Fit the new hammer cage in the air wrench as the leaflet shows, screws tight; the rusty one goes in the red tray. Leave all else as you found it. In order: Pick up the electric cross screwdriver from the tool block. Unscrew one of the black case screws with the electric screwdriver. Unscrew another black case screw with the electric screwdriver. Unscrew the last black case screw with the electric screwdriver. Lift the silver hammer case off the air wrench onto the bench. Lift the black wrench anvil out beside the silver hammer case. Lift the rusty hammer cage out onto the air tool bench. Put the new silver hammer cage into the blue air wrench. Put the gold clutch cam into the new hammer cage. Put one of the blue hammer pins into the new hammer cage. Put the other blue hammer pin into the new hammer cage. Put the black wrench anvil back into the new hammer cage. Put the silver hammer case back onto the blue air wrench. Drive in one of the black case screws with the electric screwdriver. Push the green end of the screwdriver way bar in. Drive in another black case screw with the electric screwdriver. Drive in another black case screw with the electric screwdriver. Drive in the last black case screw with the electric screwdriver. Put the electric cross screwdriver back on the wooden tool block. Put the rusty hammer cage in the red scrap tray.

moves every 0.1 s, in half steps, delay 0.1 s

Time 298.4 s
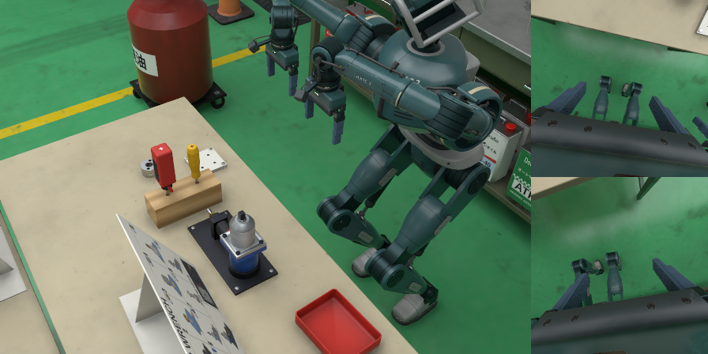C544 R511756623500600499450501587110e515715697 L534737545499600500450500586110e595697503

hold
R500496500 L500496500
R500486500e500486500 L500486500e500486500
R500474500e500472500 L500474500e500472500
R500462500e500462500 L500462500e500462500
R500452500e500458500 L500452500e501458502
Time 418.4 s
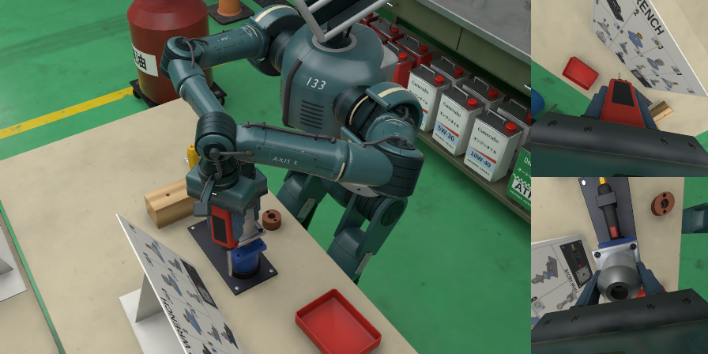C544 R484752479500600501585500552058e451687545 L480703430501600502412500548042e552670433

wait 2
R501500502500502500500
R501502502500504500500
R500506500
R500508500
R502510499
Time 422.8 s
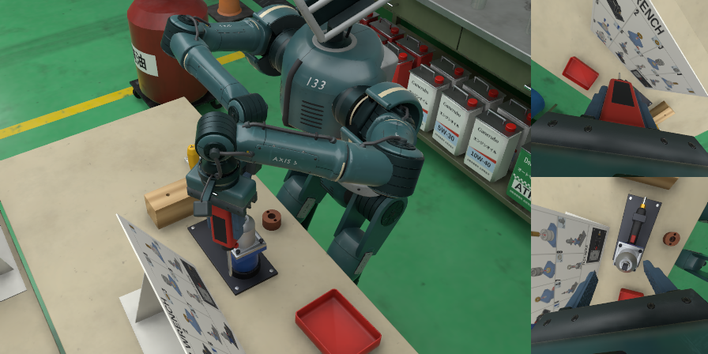C544 R480730481481598494546514587080e453675549 L480703430501600502412500548042e552670433

R481474507495452535500 L485500535
R481474507495454533500 L472500562
R481474507495454533500 L463502581
R481474507495454533500 L459504591e462482519
R485474506495452533500 L460504595e457480525
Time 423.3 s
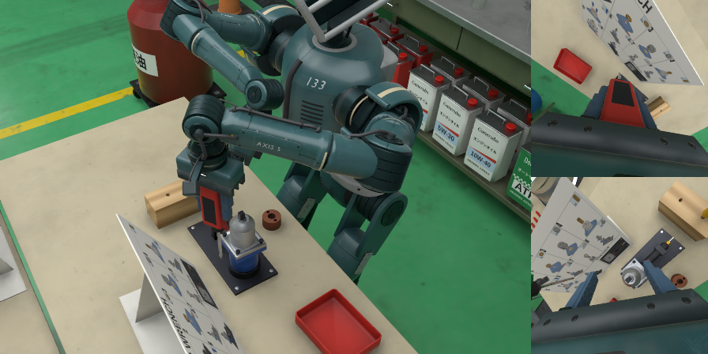C544 R475723483457587476497526597080e453667554 L474703444501600502412500548042e547669435

R485472506493452533500 L460502595e454482528
R485472506493454533500 L459502595e451484531
R485472506495454533500 L462502586e451484531
R487472506495454533500 L470502569e460488528
R489472505495454533500 L478500548
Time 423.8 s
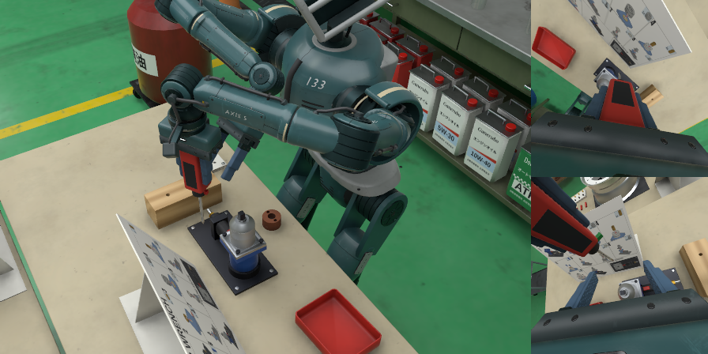C544 R471715485449570450448521583080e450660565 L463705469501600502412500548042e534664443

R491472505495454535500 L490498524
R492474502495454533500
R494482500496458528500
R490490495496466524500
R485500485498480513500
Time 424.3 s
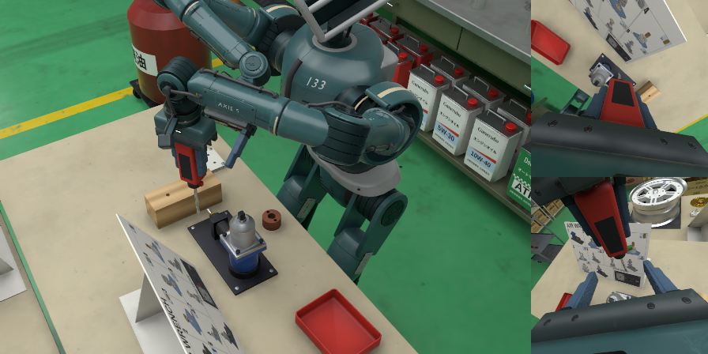C544 R469709485457553427415503553080e445659578 L461705473501600502412500548042e530663446

R487506483499492504500e496506501
R493504490
R497500497
hold
hold
R488512479
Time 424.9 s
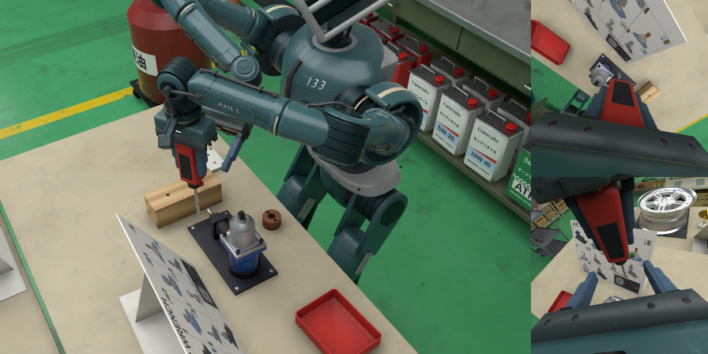C544 R466709483459550424412500547080e443660580 L461705473501600502412500548042e530663446

R475522457
R471528448
R474526451
R492516465
R510506478
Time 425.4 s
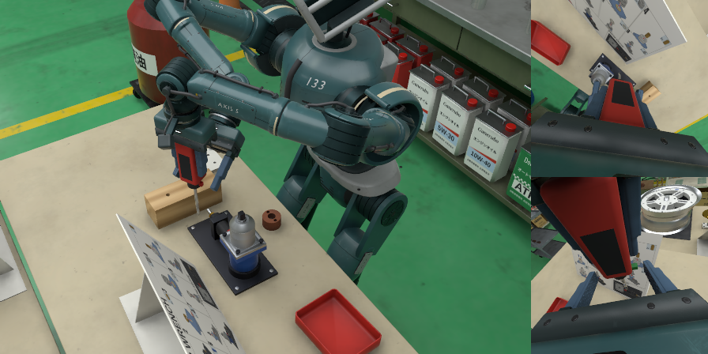C544 R460715472459551424412500547080e442665573 L461705473501600502412500548042e530663446

R521500486
R520500488
R514498492
R506500498
hold
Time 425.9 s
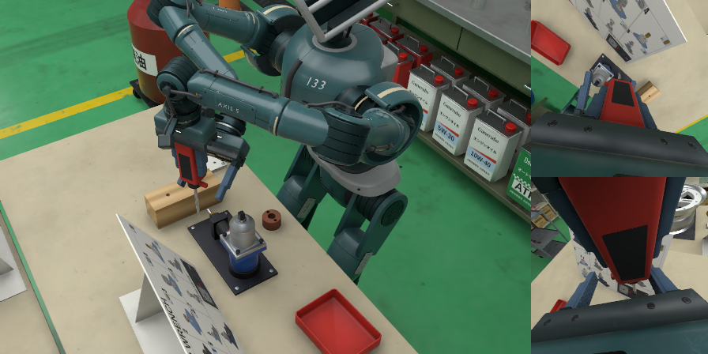C544 R463716468459551424412500548080e444666568 L461705473501600502412500548042e530663446

hold
R506488527
R508476556
R500474581503502497500
R490484595509506493500e490474580
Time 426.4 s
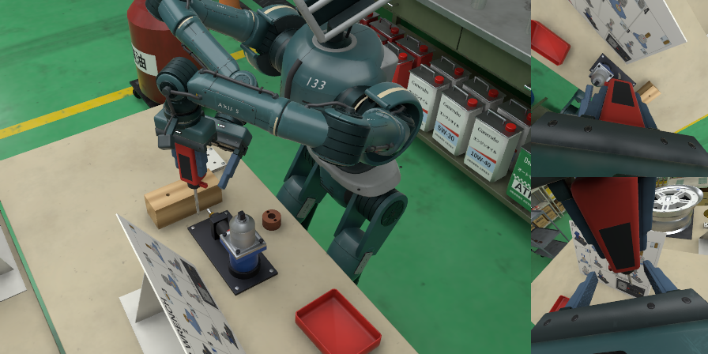C544 R465713476459551424412500547080e443664573 L461705473501600502412500548042e530663446

R474498599516510485500
R464512600523514479500 L506498498
R458520599525516478500 L529498494
R459520597525516478500 L556496486
R467516582522512481500 L580496481
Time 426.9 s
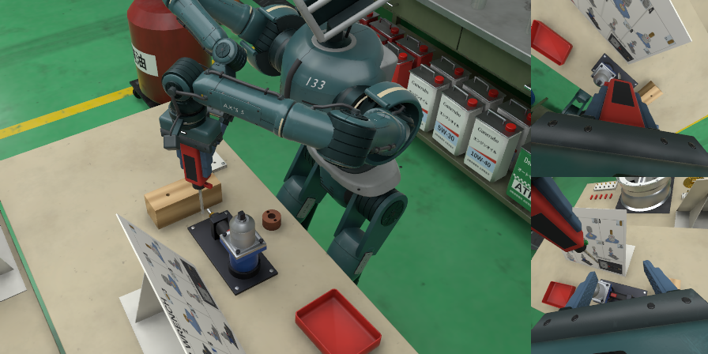C544 R457714503462569438418505557080e439661596 L465705472501600502412500548042e533663444

R474510562517510487500 L586498480
R485506534510506493500 L565506486
L539518491e535508486
Re504494501 L515544496e518512489
L504568501e504524486
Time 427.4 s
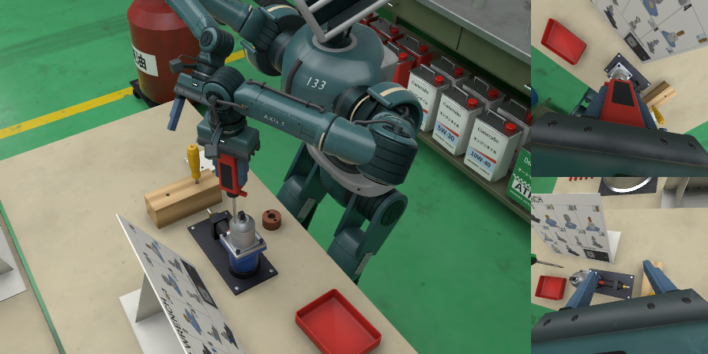C544 R453716514465577447422507562080e438665609 L481708468501600502412500548042e549666436

R500500500 L501574502e498526486
L500564500
L501552502
L502544501
L502524499
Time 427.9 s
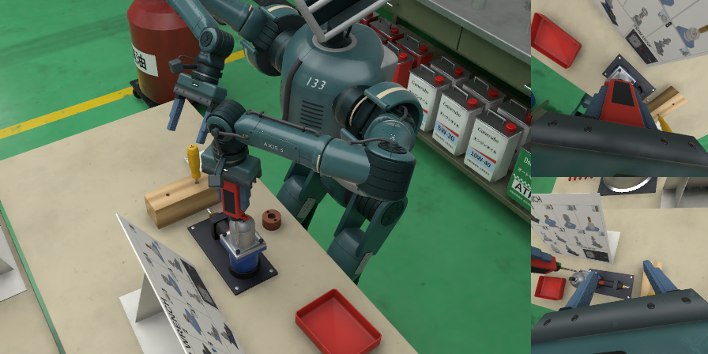C544 R453716514465578448422506562080e439664609 L482726468501600502412500548042e549672433

hold
hold
hold
L498502501
L498506501
L500508500
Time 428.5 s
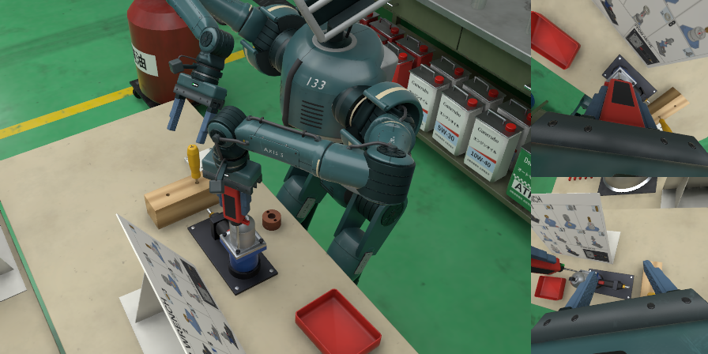C544 R453716514465578448422506562080e439664609 L482728468501600502412500548042e548673432

L500506500
L500504500
L501504502
L501504502
hold
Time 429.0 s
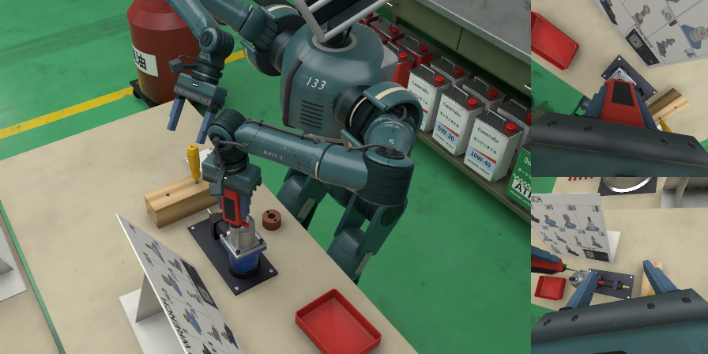C544 R453716514465578448422506562080e439664609 L481730468501600502412500548042e548674432

L502506499
L502508499
hold
hold
hold
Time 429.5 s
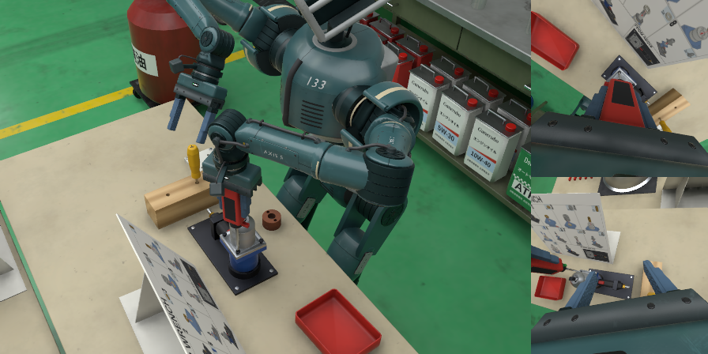C544 R453716514465577448422506562080e439664609 L481730468501600501412500548042e548674432

hold
hold
hold
hold
L501510502
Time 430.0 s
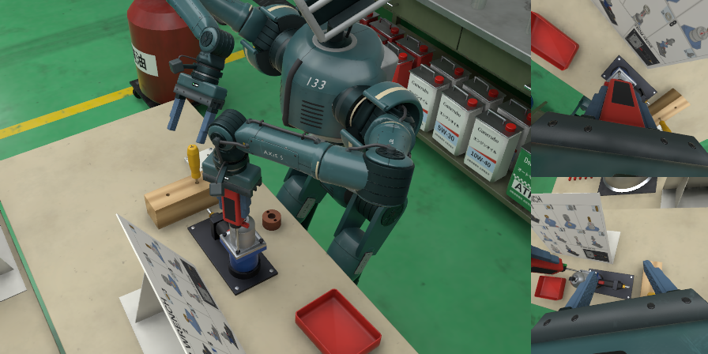C544 R453716514465577448422506562080e439664609 L481730468500600501412500548042e548674432

L501512502
L502514499
L502516499
hold
L501518502
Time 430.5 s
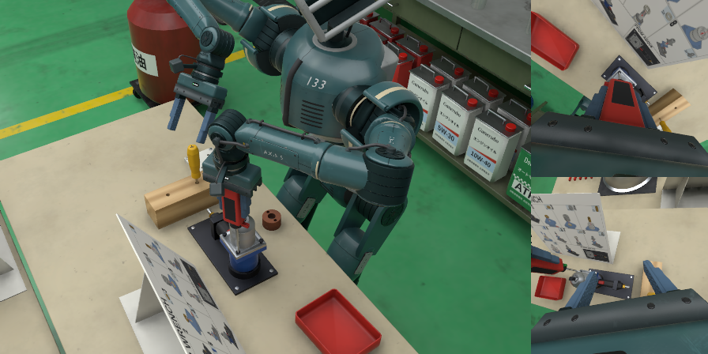C544 R453716514465577448422506562080e439664609 L481730468500600501412500548042e548674432

hold
L502518499
hold
L500518500
hold
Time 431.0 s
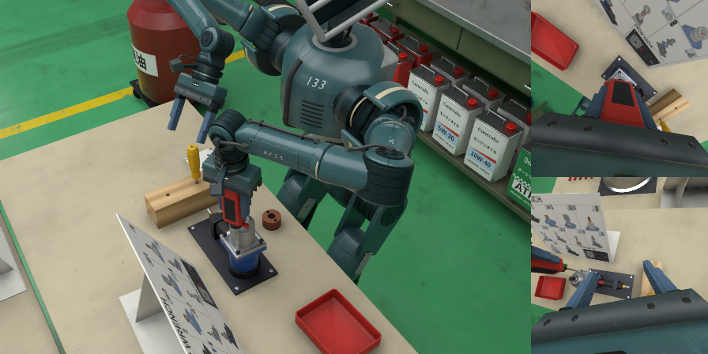C544 R453716514465577448422506562080e438664609 L481731468500600501412500547042e548675432

L502518499
L502518499
hold
L501518502
hold
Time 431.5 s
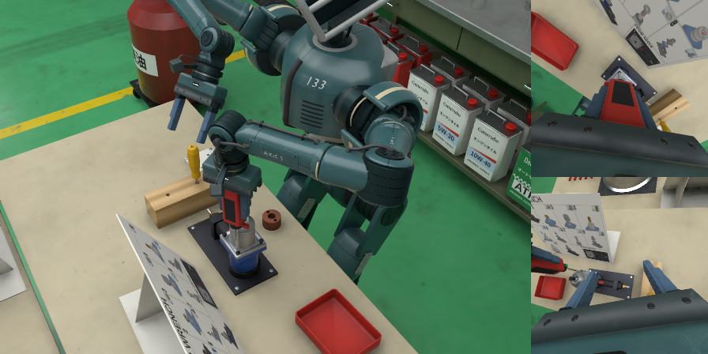C544 R453716514465577448422506562080e439664609 L481731468500600501412500548042e548675432

L500518500
L502518499
hold
L502518499
hold
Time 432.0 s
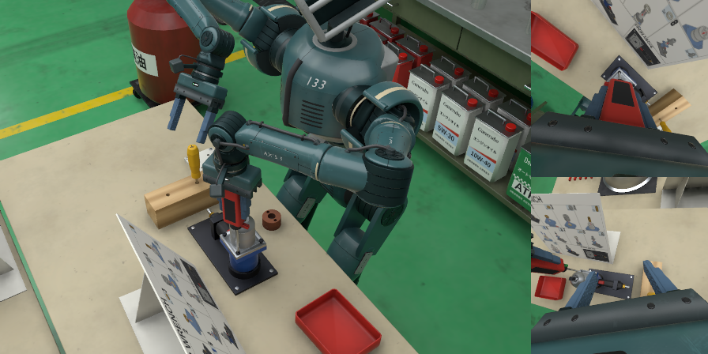C544 R453716514465577448422506562080e439664609 L481731468500600501412500547042e548675432

hold
L502520501
hold
hold
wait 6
L500498500
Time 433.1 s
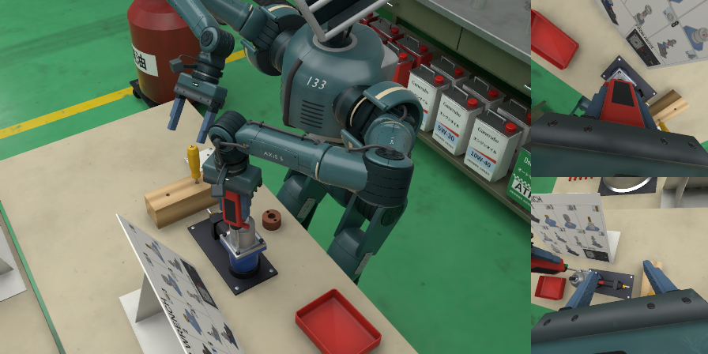C544 R453716514465577448422506562080e439664609 L481731468500600501411500546042e548675432

L500478500e504486505
L499474502
L495472505
L481472514
L465472524
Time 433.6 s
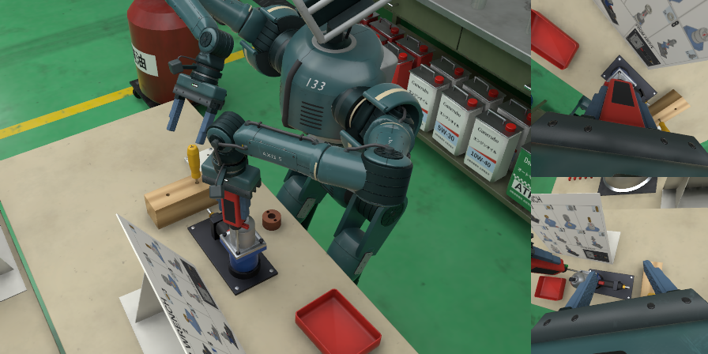C544 R453716513465578448422506562080e439664609 L481731468502600502411501546042e548674433

L454472544
L460484557
L482502547
L495504535
L502502522
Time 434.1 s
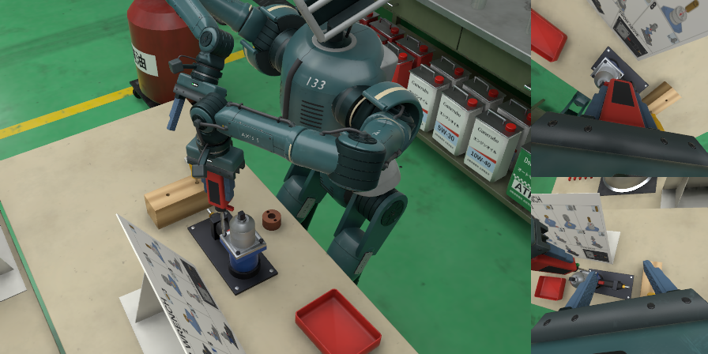C544 R453716514465578448422506562080e439664609 L473728479501600502412500548042e537670438

L503502510
L501504502
L500506500
L501508502
L501510502
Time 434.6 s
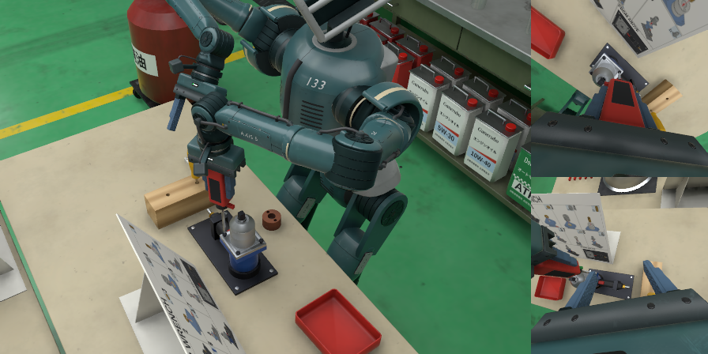C544 R453716514465578448422506562080e439664609 L473729481501600502412500548042e536671438

L500508500
L502508499
L500510500
hold
L500512500
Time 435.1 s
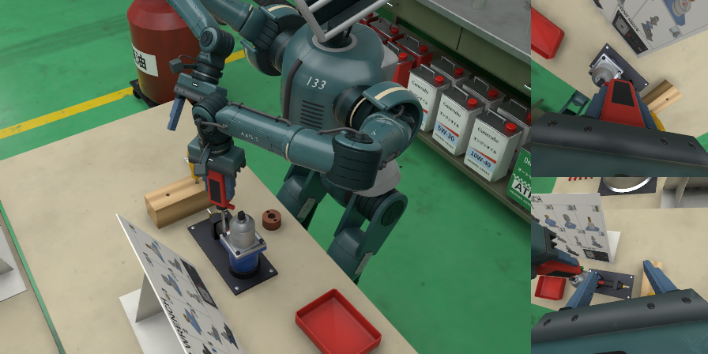C544 R453716514465577448422506562080e439664609 L473730481501600502412500548042e535671438

hold
hold
hold
L502510499
hold
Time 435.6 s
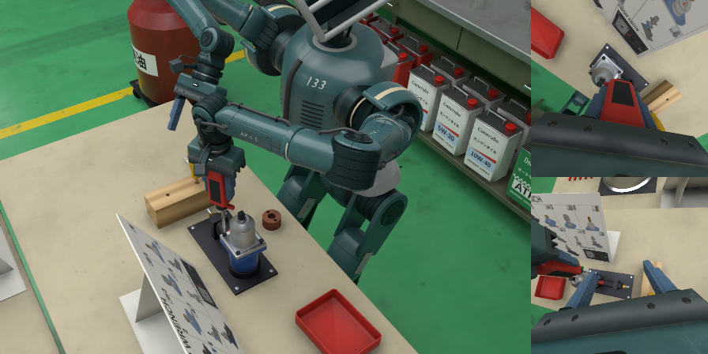C544 R453716514465577448422506562080e439664609 L473730481501600501412500548042e535671438

hold
hold
L500510500
L500512500
L500514500
